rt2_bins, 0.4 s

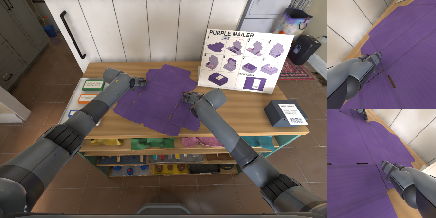R 595 -157 833, -2 -1 -100, 97 24 -3, 29, tips 58 103 74, 33 143 96, 6 153 101, -22 144 97. L 723 164 831, -1 2 -100, -91 42 2, 29, tips 58 -103 74, 33 -143 96, 6 -154 100, -22 -144 97. Base. Head 0 53. Camera 124 0 1464, 61 0 -80, 0 -100 0

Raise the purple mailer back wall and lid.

0 102 115 131 127 133 178 184 128 128 128 128 128 128 128 128 128 128 128 128 88 146 133 131 137 101 183 128 128 128 128 127 127 128 129 129 128 128 128 128 128 128 128 128
